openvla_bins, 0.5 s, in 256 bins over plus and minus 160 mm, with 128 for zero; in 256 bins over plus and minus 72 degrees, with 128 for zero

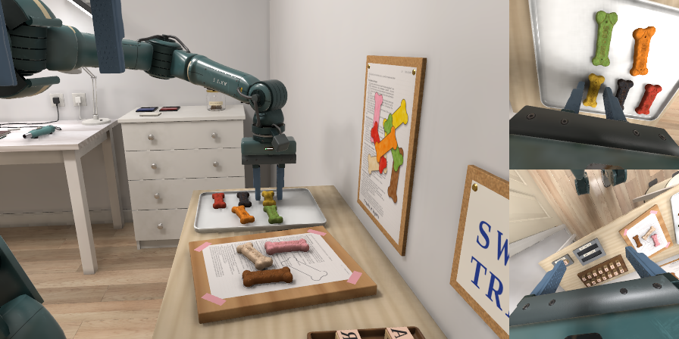R -138 -78 278, 2 95 30, 22 -30 93, 110. L 30 52 828, 2 95 31, -100 2 -1, 35. Base. Camera 322, -2 -95 -30

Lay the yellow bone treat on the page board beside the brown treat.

128 128 128 128 128 128 255 128 132 129 127 128 128 34 128 128 128
